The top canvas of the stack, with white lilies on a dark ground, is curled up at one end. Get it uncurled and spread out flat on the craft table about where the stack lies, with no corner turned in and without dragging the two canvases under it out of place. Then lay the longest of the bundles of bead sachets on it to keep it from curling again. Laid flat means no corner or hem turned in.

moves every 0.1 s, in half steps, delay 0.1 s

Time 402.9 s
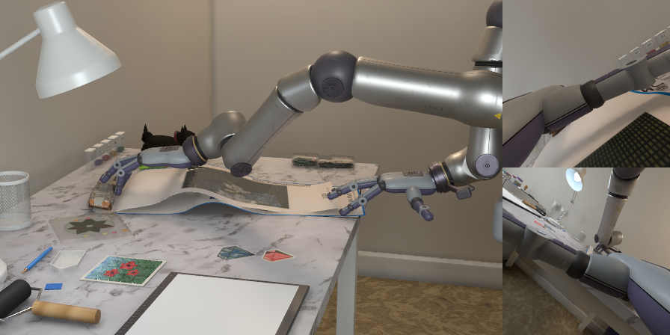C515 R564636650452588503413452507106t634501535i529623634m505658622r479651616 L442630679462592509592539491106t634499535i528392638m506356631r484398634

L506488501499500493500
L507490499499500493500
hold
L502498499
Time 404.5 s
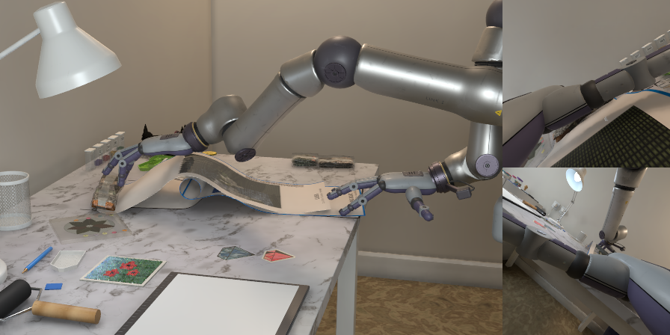C515 R564636650452588503413452507106t634501535i529623634m505658622r479651616 L443619679465593508593535491106t634499535i528392638m506357631r484398634

L486416452469498500500
L490424441462498498500
L497434440462498495500
L506442441463498489500
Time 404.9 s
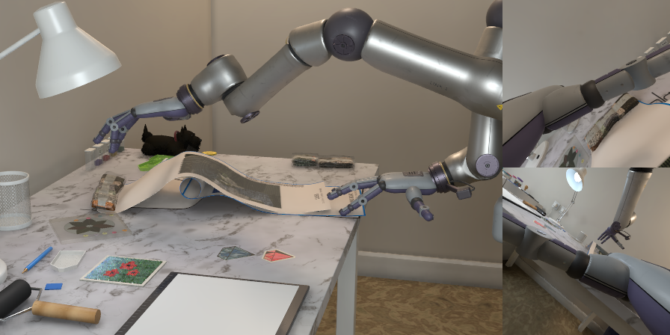C515 R564636650452588503413452507106t634501535i529623634m505658622r479651616 L441602666467593485594530484106t634499535i528392638m505357631r484398634

L516450443465500485500
L523460450468504480500
L529468453470506476500
L534476459471508474500
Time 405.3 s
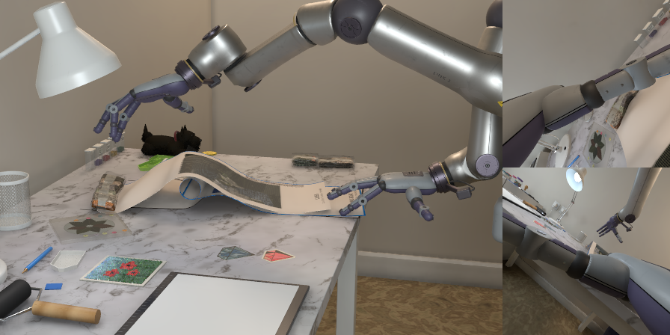C515 R564636650452588503413452507106t634501535i529623634m505658622r479651616 L446593654480591464597512477106t634499535i528392638m505357631r484398634

L539482466474510472500
L543488470477512472500
L545492476482514471500
L546498483483518470500
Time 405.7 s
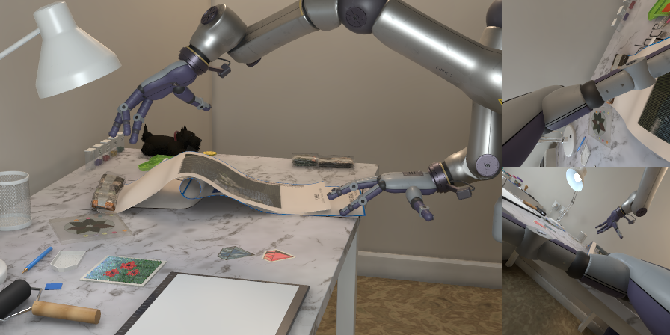C515 R564636650452588503413452507106t634501535i529623634m505658622r479651616 L456590647494587450594488468106t634499535i528392638m505357631r484398634

L547500488486520470500
L549504491489520470500
L550506495493520469500
L550508501494522471500
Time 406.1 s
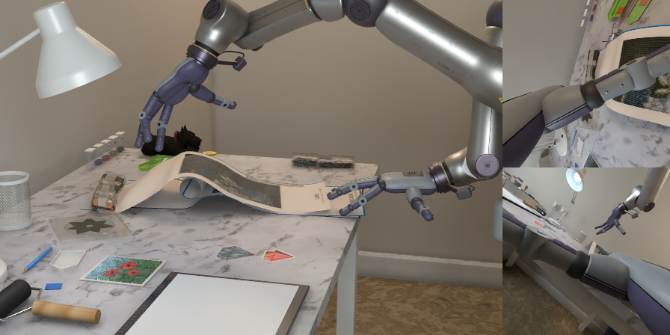C515 R564636650452588503413452507106t634501535i529623634m505658622r479651616 L468590645505582443582465456106t634499535i528392638m505357631r484398634

L548508505497524471500
L548510508498526473500
L548510508501526473500
L547512510503526475500
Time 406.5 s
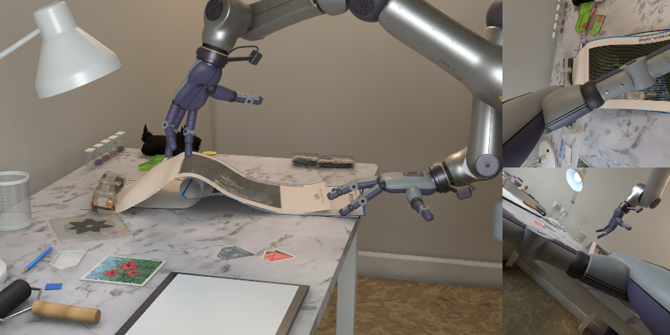C515 R564636650452588503413452507106t634501535i529623634m505658622r479651616 L478592646510580441563449441106t634499535i528392638m505357631r484398634

L545512514505528475500
L545510517507528476500
L545508517508528478500
L543508521509528480500
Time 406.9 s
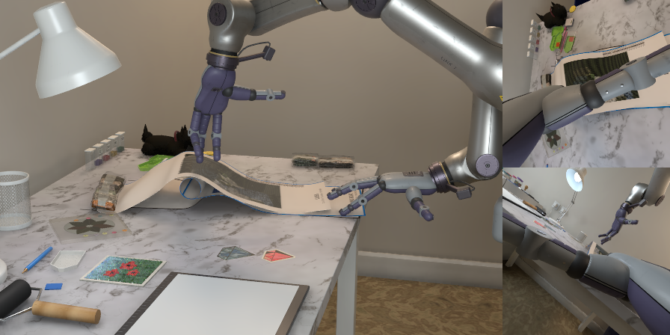C515 R564636650452588503413452507106t634501535i529623634m506658622r479651616 L489595650511581442539443428106t634499535i528392638m505357631r484398634

L542510523512530480500
L542508523513530481500
L540508524514528483500
L539506525516528485500
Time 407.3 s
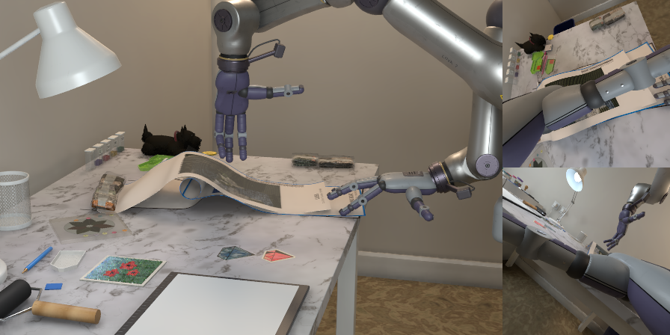C515 R564636650452588503413452507106t634501535i529623634m505658622r479651616 L498596655509585448513447416106t634499535i528392638m506357631r484398634

L537504524515528487500
L523502515509516492500
hold
L500502500500500497500
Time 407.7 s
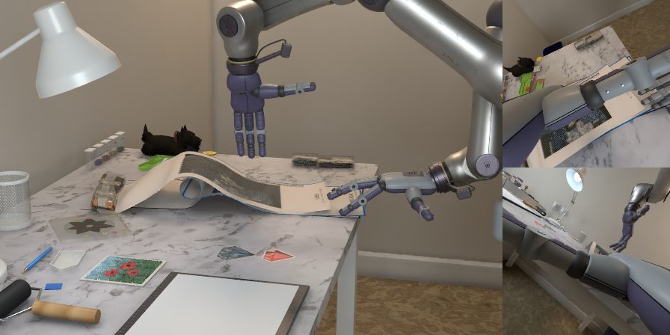C515 R564636650452588503413452507106t634501535i529623634m505658622r479651616 L503597659508588453499453412106t634499535i528392638m505357631r484398634

hold
hold
hold
hold
hold
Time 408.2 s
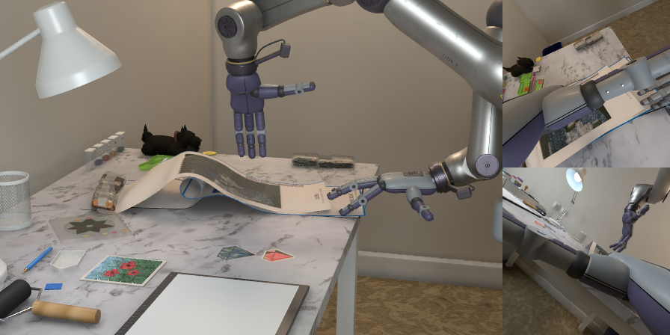C515 R564636650452588503413452507106t634501535i529623634m505658622r479651616 L503597659509588453499453412106t634499535i528392638m506357631r484398634

Li500501501m500508503r499493500
Li502485495m500515507r499486498
Lm500515506r499485497
Li502485494m500516505r499485496
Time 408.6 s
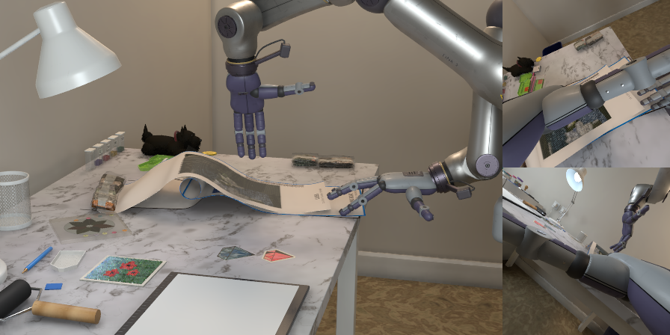C515 R564636650452588503413452507106t634501535i529623634m505658622r479651616 L503597659509588453499453412106t634499535i529381635m506369637r482386632

Li501486494r499487496
Lm500509501r499490497
Li501492496m500507501r499492498
Li500496498m500506500r499494498
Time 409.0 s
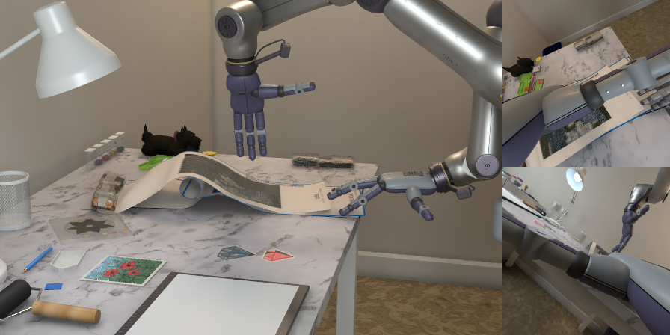C515 R564636650452588503413452507106t634501535i529623634m505658622r479651616 L503597659509588453499453412106t634499535i530367629m505382639r481372628

Lm500506500r499495498
Lm500505499r499495498
Lm500505499r500496499
Lm500503499r500496499
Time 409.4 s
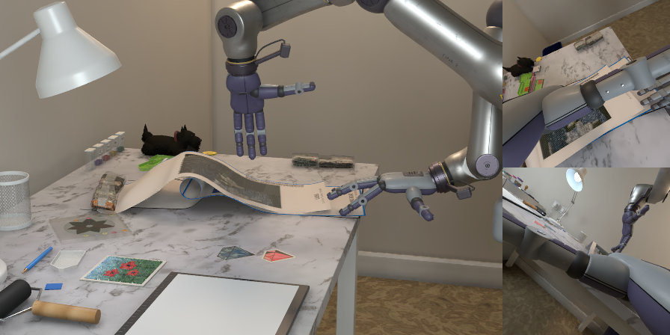C515 R564636650452588503413452507106t634501535i529623634m505658622r479651616 L503597659509588453499453412105t634499535i531365628m506389638r480365626

Lr500496499
hold
Lr500498499
hold
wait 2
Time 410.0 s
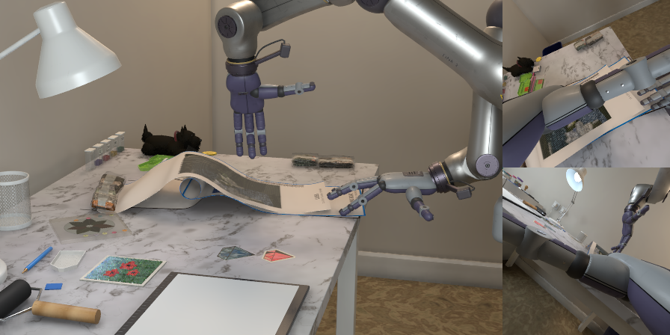C515 R564636650452588503413452507106t634501535i529623634m505658622r479651616 L503597659509588453499453412104t634499535i531365628m506390638r480361625

hold
hold
hold
hold
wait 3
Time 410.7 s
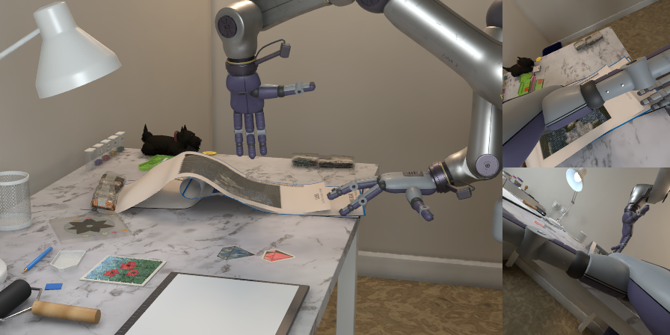C515 R564636650452588503413452507106t634501535i529623634m505658622r479651616 L503597659509588453499453412104t634499535i531365628m505390638r480361625

hold
hold
hold
hold
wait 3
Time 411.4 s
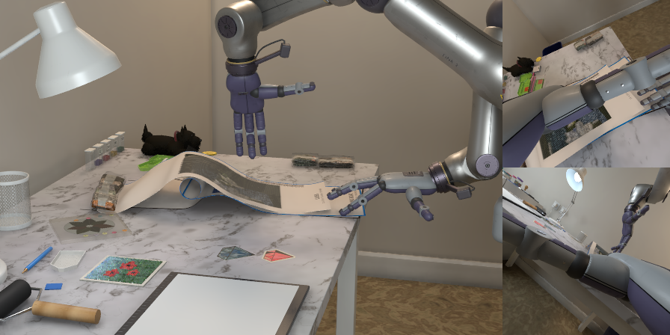C515 R564636650452588503413452507106t634501535i529623634m506658622r479651616 L503597659509588453499453412104t634499535i531365628m506390638r480361625

hold
hold
hold
hold
hold
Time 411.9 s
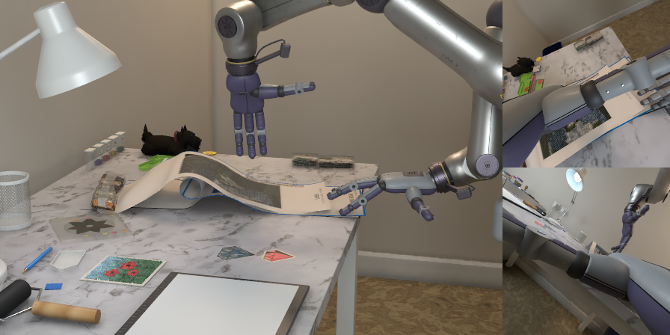C515 R564636650452588503413452507106t634501535i529623634m506658622r479651616 L503597659509588453499453412104t634499535i531365628m505390638r480361625

hold
hold
hold
hold
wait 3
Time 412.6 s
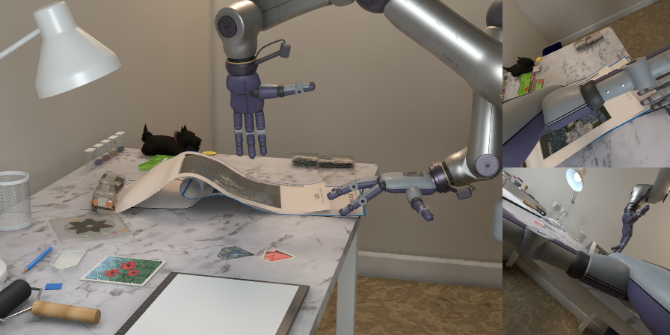C515 R564636650452588503413452507106t634501535i529623634m505658622r479651616 L503597659509588453499453412104t634499535i531365628m506390638r480361625

hold
hold
hold
hold
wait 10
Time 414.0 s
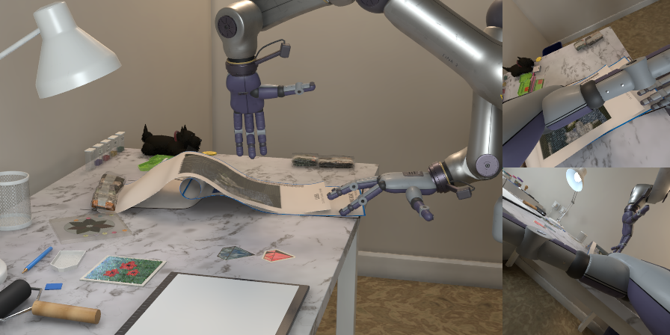C515 R564636650452588503413452507106t634501535i529623634m506658622r479651616 L503597659509588453499453412104t634499535i531365628m505390638r480361625

hold
hold
hold
hold
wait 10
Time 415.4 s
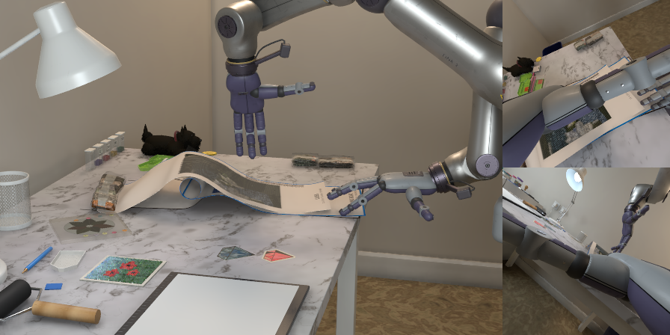C515 R564636650452588503413452507106t634501535i529623634m505658622r479651616 L503597659509588453499453412104t634499535i531365628m505390638r480361625

hold
hold
hold
hold
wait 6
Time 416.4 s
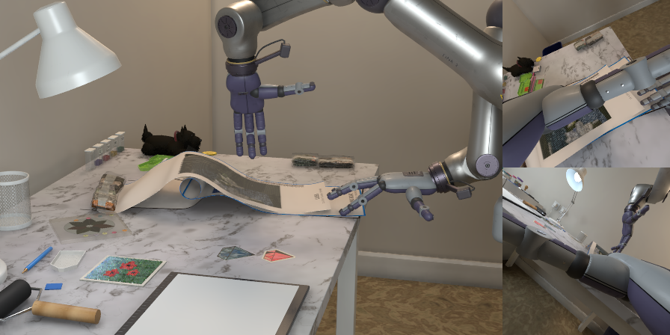C515 R564636650452588503413452507106t634501535i529623634m505658622r479651616 L503597659509588453499453412104t634499535i531365628m506390638r480361625

hold
hold
hold
hold
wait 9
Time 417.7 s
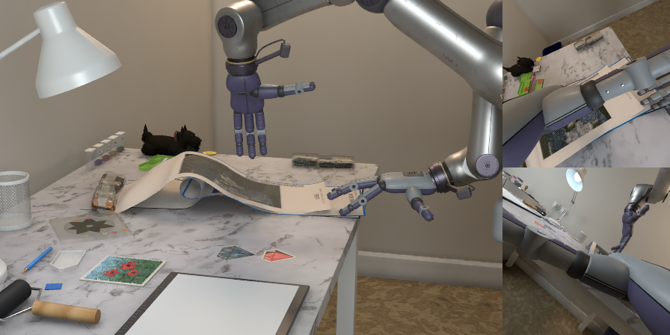C515 R564636650452588503413452507106t634501535i529623634m505658622r479651616 L503597659509588453499453412104t634499535i531365628m505390638r480361625

hold
L527508498500502503500
L553516498501502504500
L563518498501502504500
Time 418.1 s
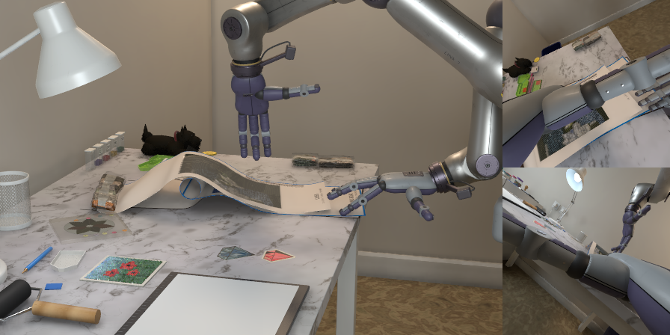C515 R564636650452588503413452507106t634501535i529623634m505658622r479651616 L508599659507588453499453412104t634499535i531365628m505390638r480361625

L561522496501504504500
L560524497
L554530497500502503500
L546540499500502503500
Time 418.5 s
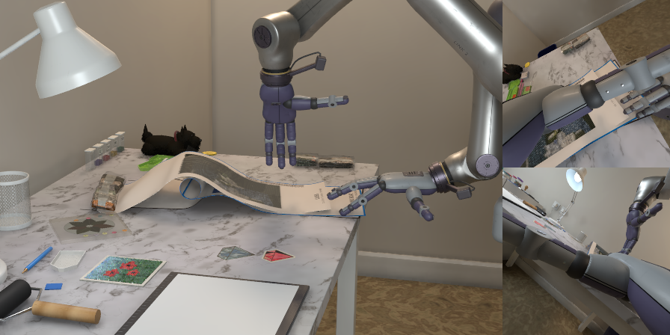C515 R564636650452588503413452507106t634501535i529623634m506658622r479651616 L521604658503588453498453412104t634499535i531365628m505390638r480361625

L536550499501502502500
L523556499
L512558498
L504536499
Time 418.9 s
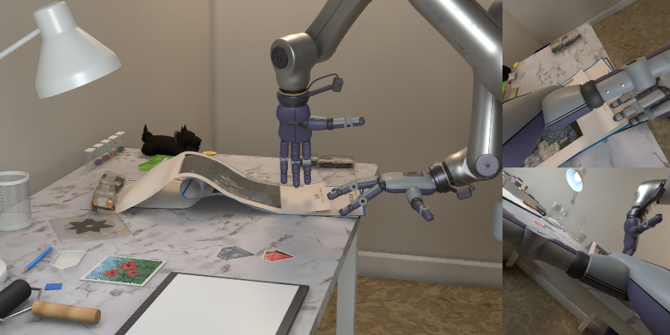C515 R564636650452588503413452507106t634501535i529623634m506658622r479651616 L527616658502588453498453412104t634499535i531365628m505390638r480361624

L500512500
hold
hold
hold
hold
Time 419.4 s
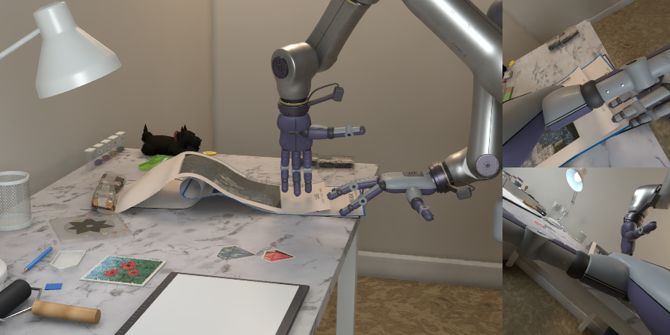C515 R564636650452588503413452507106t634501535i529623634m505658622r479651616 L527618658502589454498454411104t634499535i531365628m506390638r480361624

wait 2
L500502500
L500506500
L500508500
L500508500
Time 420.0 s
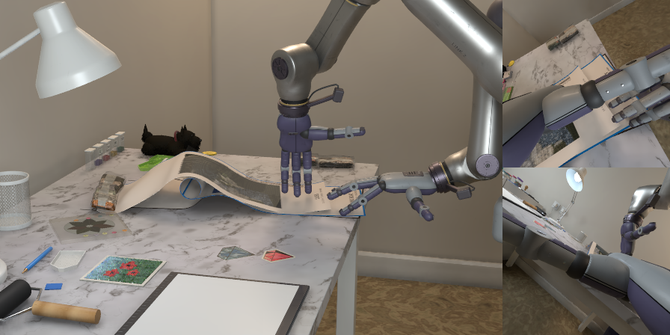C515 R564636650452588503413452507106t634501535i529623634m505658622r479651616 L527619658502589454498454411104t634499535i531365628m506390638r480361624

L500508500
L500510500
L500510500
L500508500
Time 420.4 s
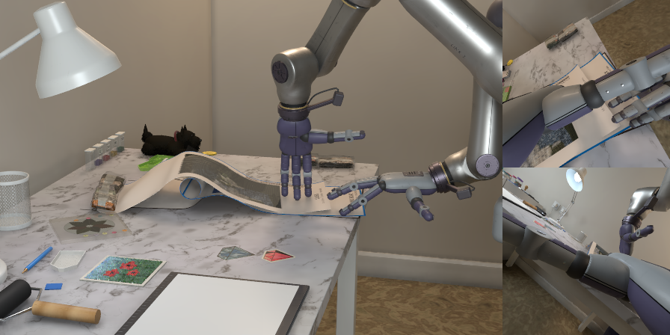C515 R564636650452588503413452507106t634501535i529623634m506658622r479651616 L527621658502589454498454411104t634499535i531365628m506390638r480361624

L500508500
L500510500
R500500500500500500500 L500500500
hold
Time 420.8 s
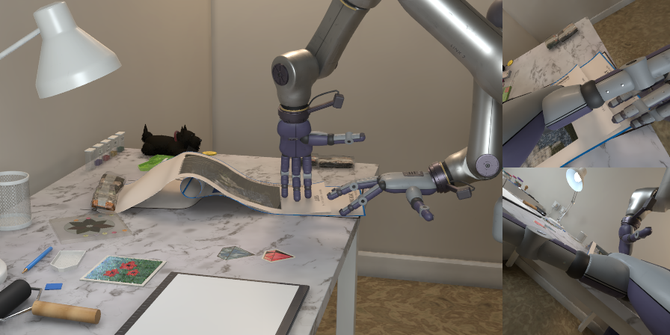C515 R563636650451587503413451507106t634501535i529621635m505658622r479651616 L527621658502589455498455411104t634499535i531366628m506390638r480362625

hold
hold
hold
hold
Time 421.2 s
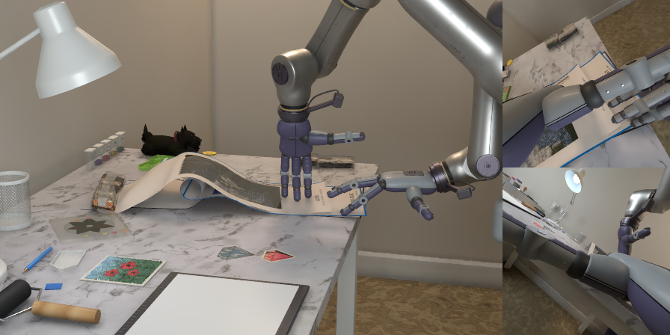C515 R563636650451587503413451507106t634501535i529620636m505658622r479651616 L527621658502589454498454411104t634499535i531366628m506390638r480362625

hold
hold
hold
hold
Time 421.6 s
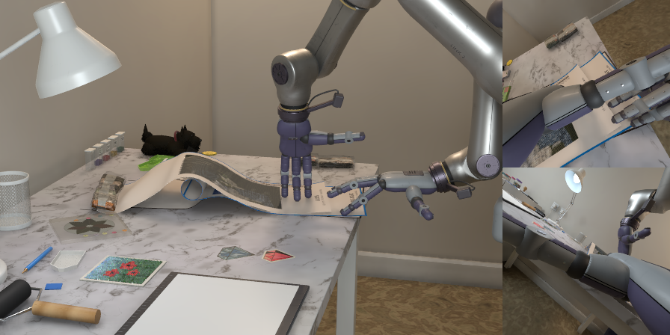C515 R563636650451587503413451507106t634501535i529620635m506658622r479651616 L527621658502589454498454411104t634499535i531366628m506390638r480362625

hold
hold
hold
hold
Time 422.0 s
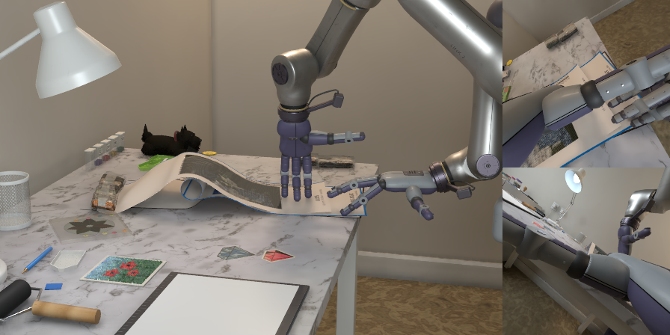C515 R563636650451587503413451507106t634501535i529620636m505658622r479651616 L527621658502589454498454411104t634499535i531366628m505390638r480362625

hold
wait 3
R500510500 L500504500
R500514500 L500506500
R503514500
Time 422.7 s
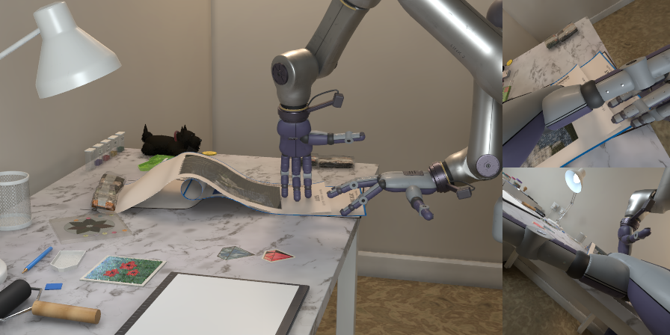C515 R563636650450587503414450507106t634501535i529620635m506658622r479651616 L527621658502589454498454411104t634499535i531366628m505390638r480362625

L501504502
L504504507497498500500
L507504512497496500500
L512504518497496500500
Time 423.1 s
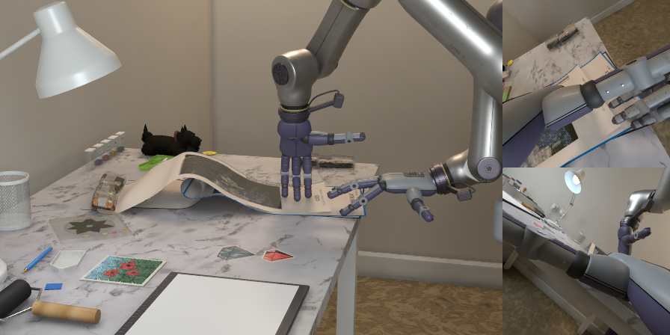C515 R563636650450586503414450507106t634501535i529621635m506658622r479651616 L527621659502589454499454411104t634499535i530366628m506390638r480362625

L518504522497496500500
L522504521499496498500
L527504517499496498500
L533504512497496500500
